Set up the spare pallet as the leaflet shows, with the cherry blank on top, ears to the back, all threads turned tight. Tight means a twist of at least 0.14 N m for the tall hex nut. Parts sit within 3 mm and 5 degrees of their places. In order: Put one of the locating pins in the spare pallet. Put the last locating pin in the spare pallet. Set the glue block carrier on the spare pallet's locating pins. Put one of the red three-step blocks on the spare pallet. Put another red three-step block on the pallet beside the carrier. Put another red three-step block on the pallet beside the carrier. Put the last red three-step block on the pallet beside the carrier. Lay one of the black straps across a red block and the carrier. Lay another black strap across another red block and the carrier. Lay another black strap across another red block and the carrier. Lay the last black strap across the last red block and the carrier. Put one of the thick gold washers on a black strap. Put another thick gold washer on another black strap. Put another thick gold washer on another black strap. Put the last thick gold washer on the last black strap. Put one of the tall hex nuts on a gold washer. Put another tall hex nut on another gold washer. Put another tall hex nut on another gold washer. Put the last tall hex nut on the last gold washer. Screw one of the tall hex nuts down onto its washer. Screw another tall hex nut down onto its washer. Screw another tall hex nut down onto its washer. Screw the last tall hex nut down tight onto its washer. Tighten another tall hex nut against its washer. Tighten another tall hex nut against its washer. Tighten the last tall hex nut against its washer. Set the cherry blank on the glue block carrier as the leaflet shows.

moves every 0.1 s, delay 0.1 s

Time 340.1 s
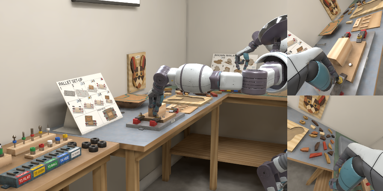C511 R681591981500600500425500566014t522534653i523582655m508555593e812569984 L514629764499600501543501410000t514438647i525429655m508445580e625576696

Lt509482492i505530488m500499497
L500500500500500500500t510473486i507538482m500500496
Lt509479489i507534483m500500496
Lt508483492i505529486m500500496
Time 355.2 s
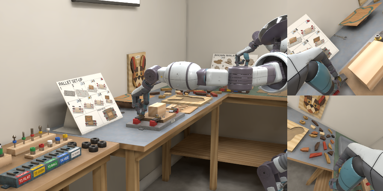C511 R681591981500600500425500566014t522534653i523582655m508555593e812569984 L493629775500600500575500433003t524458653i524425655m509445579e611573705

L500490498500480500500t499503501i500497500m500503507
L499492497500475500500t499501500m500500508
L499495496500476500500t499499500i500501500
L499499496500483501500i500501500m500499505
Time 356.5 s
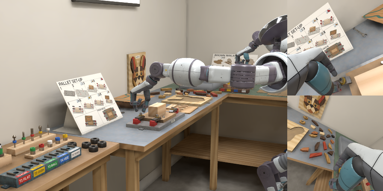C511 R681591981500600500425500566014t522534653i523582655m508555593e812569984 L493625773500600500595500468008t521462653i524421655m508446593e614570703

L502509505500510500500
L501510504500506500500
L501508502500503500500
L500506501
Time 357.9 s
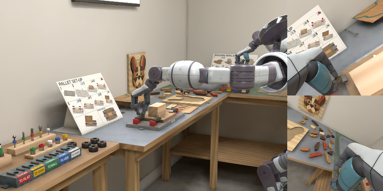C511 R681591981500600500425500566014t522534653i523582655m508555593e812569984 L493629774499600500590501455002t522458653i524426655m508446593e613571703

Lt501494498i501508497m500500499
L500500500500501500500t502481493i503521492m500500497
L500500500500507500500t504469486i507533485m500501496
L501500500500515500500t504466484i507536482m500500496
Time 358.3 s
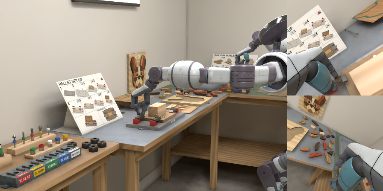C511 R681591981500600500425500566014t522534653i523582655m508555593e812569984 L493629774499600500589500455000t522456653i524428654m508446592e613571703

L500500500500519500500i507535483m500500496
L500499501500519500500t504467485m500500496e493509504
L500499501500519500500m500500496
L500500501500519499500m500500496
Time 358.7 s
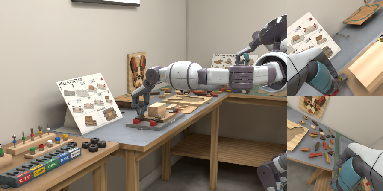C511 R681591981500600500425500566014t522534653i523582655m508555593e812569984 L493629774499600500577501436000t524454652i524428655m508446587e612572704

L501500501500514499500
L501500502500509499500t499467485i507536482m500500496
L502500502500506499500
L502500502500505500500
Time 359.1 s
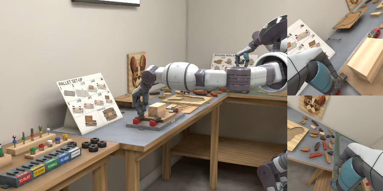C511 R681591981500600500425500566014t522534653i523582655m508555593e812569984 L493629774499600500562501422000t526455652i524428655m508446582e609574706

L500500500500499500500m500499498
hold
hold
hold
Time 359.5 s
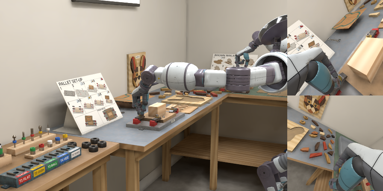C511 R681591981500600500425500566014t522534653i523582655m508555593e812569984 L493629774499600500562501421000t526455652i524428655m508445579e609574706

Lt497467485m500499499
Lt497476491i505526489
Lt499493498i501508498m500501500
L501500501500501500500t500501500i500499500m500501501
hold
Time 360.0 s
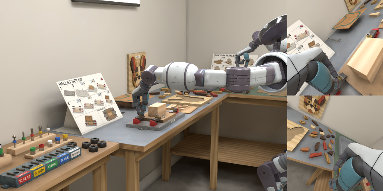C511 R681591981500600500425500566014t522534653i523582655m508555593e812569984 L493629774499600500562501421000t526456653i524427655m509445579e609574706

hold
Lt500500499i500500499
L500498500t500503500i500498500
L500489500t500504500i500497500
L500478500
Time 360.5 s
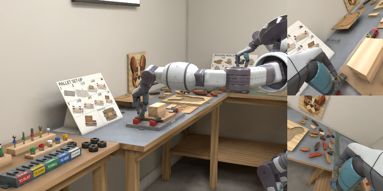C511 R681591981500600500425500566014t522534653i523582655m508555593e812569984 L493629774499600500561501421004t526459653i524424655m509445579e609574706

L500465500t499502500m500500502
L500461500t497501500m500503505
L500467499m500501508
L500480500t497501501m500500505
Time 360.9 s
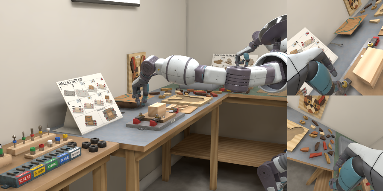C511 R681591981500600500425500566014t522534653i523582655m508555593e812569984 L493615774499600501561501421006t524461653i524422655m509447583e608574707

L499491500m500500503
Lm500500503
Lt499500500
Lm500500503
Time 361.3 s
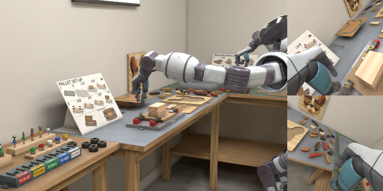C511 R681591981500600500425500566014t522534653i523582655m508555593e812569984 L493611774499600500561501421007t522462654i524422655m509447588e608574707

Li499499500m500500502
Lt499507501i500490502m500500507
Lt499523503i499474503m499495528
Lt500537501i506463501m498469554
Lt501539498i510461497m500431555
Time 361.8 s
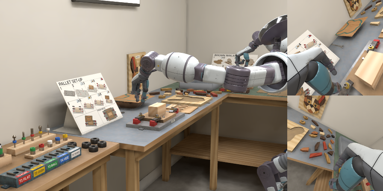C511 R681591981500600500425500566014t522534653i523582655m508555593e812569984 L493611774499600500561501421021t521470655i523410657m509447600e607574707

Lt501531496m501435533
Li505487497m503459510
Lm501481499
Lm501491499
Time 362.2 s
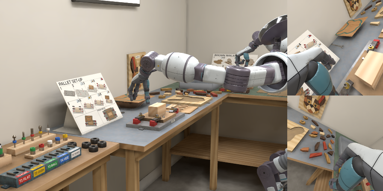C511 R681591981500600500425500566014t522534653i523582655m508555593e812569984 L493611774499600500561501421112t522510653i533373654m508382655e607574707

hold
hold
hold
B503503502
B507508505
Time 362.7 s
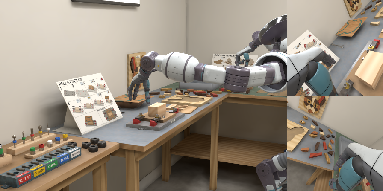C511 R681591981500600500425500566014t522534653i523582655m508555593e812569984 L493611774499600500561501421119t522514652i533371654m509370654e607574707

B512513509
B517519512
B522524516
B526528518
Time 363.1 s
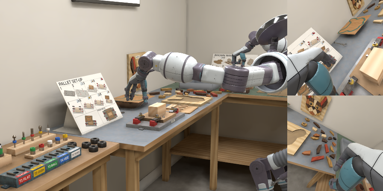C511 R672591979500600500423500564014t522534653i523582655m508555593e802569985 L488611768499600500563501422119t522514652i533371654m509370654e604574704

B528531521
B531534522
B533537524
B535538525
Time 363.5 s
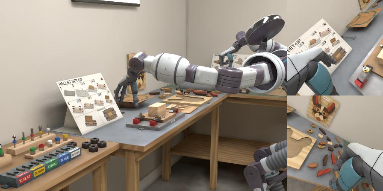C511 R646591973500600500420500559014t522534653i523582655m508555593e775569987 L475611752499600500567501426119t522514652i533371654m509370654e594574694

B535539526
L500501500 B535540526
B535539526
B534537525
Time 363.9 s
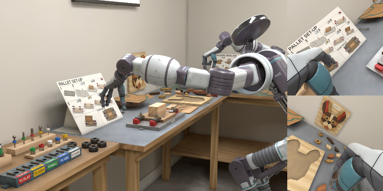C511 R613591963500600500415500553014t522534653i523582655m508555593e742569986 L459611730499600500573501431119t522514652i533371654m509370654e583574681

B532535523
B529532521
B526529518
B522525516
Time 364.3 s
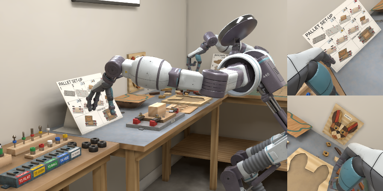C511 R584591952500600500412500547014t522534653i523582655m508555593e711568984 L446612709499600500577501436119t522514652i533371654m509370654e573574669

B518520513
B513514510
B509509506
hold
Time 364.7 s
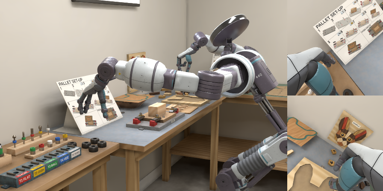C511 R567591944500600500410500544014t522534653i523582655m508555593e693568981 L439612696499600500580501439119t522514652i533371654m509370654e568574661

hold
hold
hold
hold
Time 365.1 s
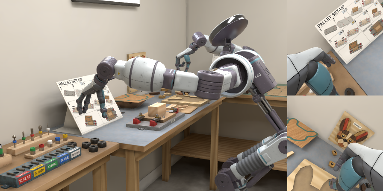C511 R566591944500600500410500544014t522534653i523582655m508555593e691569981 L439611695499600500580501440119t522514652i533371654m509370654e567574660

hold
Ri500502501
Rt499491502i500512502m500500510
Rt499474503i503526503m499510536
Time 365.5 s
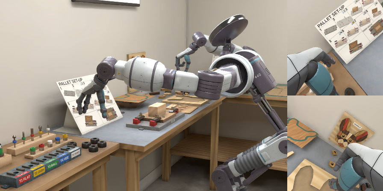C511 R566591944500600500410500544014t522534653i523582655m508555593e691569981 L439611695499600500580501440119t522514652i533371654m509370654e567574660

Rt500462501i507538500m498544556
Rt501463497i508531498m499569548
Rt501476495i508521496m502562523
Rm502535504
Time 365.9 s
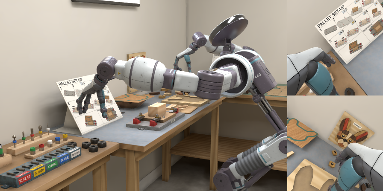C511 R566591944500600500410500544089t521498655i529621656m507594651e691569981 L439611695499600500580501440119t522514652i533371654m509370654e567574660

Rm502513499
hold
hold
Rm500501500
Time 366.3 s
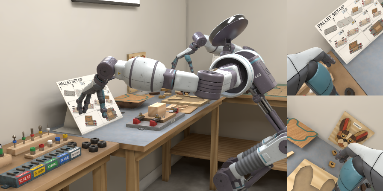C511 R566591944500600500410500544119t522486651i534630654m509630654e691569981 L439611695499600500580501440119t522514652i533371654m509370654e567574660

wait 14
R491500498500501500500t500510502i500497501m500497500 L502493505500499500500t500492502i500503501m500503500
R479500496499503498500t500513502i500493501m500493500 L505487513499497499500t500489501i500506501m500507500
R463500494497510495500t500515501i500490501m500490500 L509486529498493497500t500487501i500509501m500510500
R452501493495519491500t499513500i500490500m500490500 L513490544497490495500t499488500i500510500m500511500
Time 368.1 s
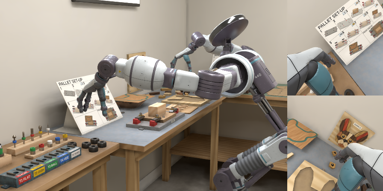C511 R562591943501600499411501545112t522494653i534626655m509627654e686566982 L440608697499600500581500441113t522507653i533374655m509373654e567573660

R448502493492525489500t499511500i500491499m500490500e418471502 L514492554497487494500t499489500i501510499m500511500
R450502493490528488500t500511500i500490499m500489500 L515494557497485493500t500489500i501510499m500511500
R454503494489530489500t500511500i500490500m500489500 L515495558497484493500t500489500i500510500m500510500
R456502495488530490500t500511500i500490500m500489500 L516496557497483492500t500489500i500510500m500510500
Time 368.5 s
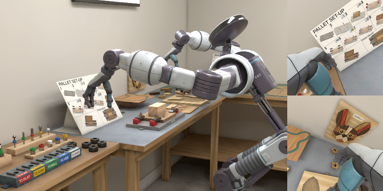C511 R543592940513598485431520570083t521509653i533612654m509614654e656555983 L446605717508600496590491457085t521493653i534388654m509387654e564574662

R457504495487530492500t500511500i500490500m500489500e444491489 L515498557498482491500t500490500i500510500m500511500
R456505495486530493500t500509500i500489500m500489500e451499490 L513498558498481490500t500491500i500510500m500511500
R457508495485530495500t500508500i500489500m500489500 L512498558499480489500t500492500i500511500m500511500
R459509496484529497500t500507500i500489500m500489500 L512499558499479489500t500492500i500511500m500511500e454512532
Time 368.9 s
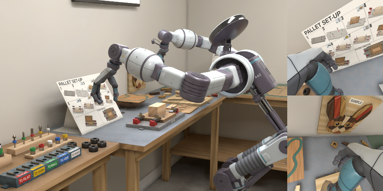C511 R527593937515592463465540585060t521521653i533601654m509601654e632550979 L452604738519598495596480478062t521481653i534399654m509399654e550578669

R461510495484529499500t500497500i500499500m500499500 L513499557500478489500t500502500i500501500m500501500e455508535
R462512495484530501500t500502500i500498500m500498500 L513499557501478488500t501492499i499504500m500504499e456507538
R462517494484530503500t500499500i500499500m500498500 L512500556502478488500t500501500i500501500m500502500e460507537
R463522494485529504500t500504500i500495500m500495500 L511501556502478488500t500497500i500505500m500505500
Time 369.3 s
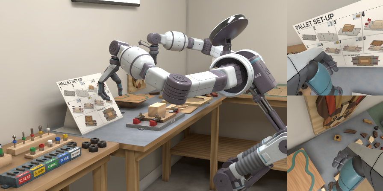C511 R507597933495578438507563578047t521525653i533592655m509593655e619553976 L459603765536593505592464511047t521475653i533408655m509408654e532582682

R468529494488523504500t501500500i500499500m500499500 L511501556503478489500t500499500i500501500m500500501e466502538
R475531495492516504500t500504500i500499500m500499500 L511501557504478489500t501484497i499508499m500506498e474491531
R487528497496508503500t500501500i500499500m500499500 L511501555505478490500t500499500i500501500m500501500e478486528
R496519499i500499500 L510500555506478491500t500499500i500501500m500502500e481485526
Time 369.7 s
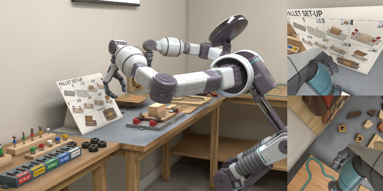C511 R492607930470565431528576559041t522528653i533589655m509589655e614560975 L463604789546586522578449537036t522469653i533413654m509412654e519582697

R500509500t500504499i500497499m500497499 L510502555507479491500t499506501m500499501e481491528
Rt499500500i501500500m501500500 L509502556507480492500e483497527
Rt500503500i500499500m500499500 L508504555507481493500
Rt500504499i500498500m500498500 L507503556507482494500
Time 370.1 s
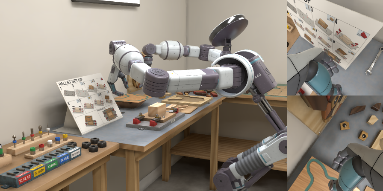C511 R491612930467564431528577558036t521531653i534587654m509587654e614563976 L468604813547577543556437553036t521470653i533414654m509414654e511578709

Rt500499500i500499500m500499500 L506504556507483495500
Rt500498500 L504504557507485495500e485505530
L501506557507486496500
L497507556506488497500
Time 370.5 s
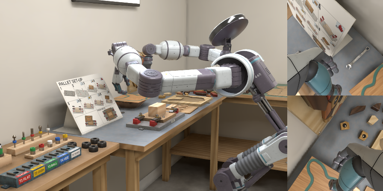C511 R491612930467564431528577558034t521531653i534586654m509586654e614563976 L470605837540569560538428558036t521470653i533414654m509414654e504580722

L491510550504492498500
L485513541502496499500
L486514524501498500500
L491514509
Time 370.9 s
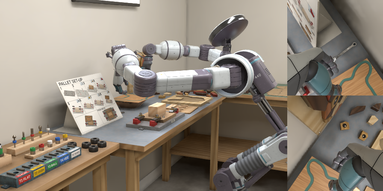C511 R491612930467564431528577558035t521530653i534586654m509586654e614563976 L466609858535564568528423558036t521470653i533414654m509414654e498583737

L496509500
hold
hold
hold
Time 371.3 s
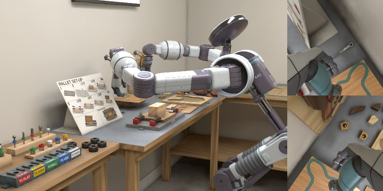C511 R491612930467564431528577558035t521530653i534586654m509586654e614563976 L464612861534564569527423558036t521470653i533414654m509414654e498585739

hold
hold
R500509501 L499509500e501500498
R500520502 L499520501
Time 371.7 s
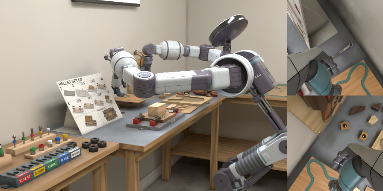C511 R491612930467564431528577558035t521530653i534586654m509586654e614563976 L464612861534564569528423558036t521470653i533414654m509414654e498585739

R500531502500501500500e500514502 L499531504
R498535499e497516501 L501536507
R495534491e493516499 L505534513
R491526484 L508527518
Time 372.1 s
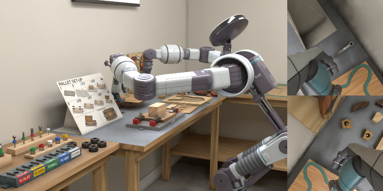C511 R491623930466564431528577558035t521530653i534586654m509586654e614568976 L464624862534564569528423558036t521470653i533414654m509414654e498589739

R491516482 L509517519
R493506485 L507507515500500501500
R497502491 L505501508
hold
